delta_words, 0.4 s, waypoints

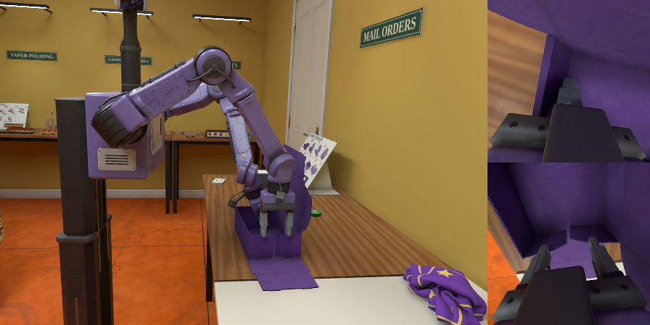R 112 415 1064, 0 100 0, 99 0 17, 66. L 93 476 1294, 34 92 22, 22 15 -96, 0. Base. Camera 1306, 1 19 98, 100 -4 0

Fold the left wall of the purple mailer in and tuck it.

R left 1 down 15 tipaway 0 open 1 L right 1 up 1 away 17 tipaway 1 open 1 B500500500
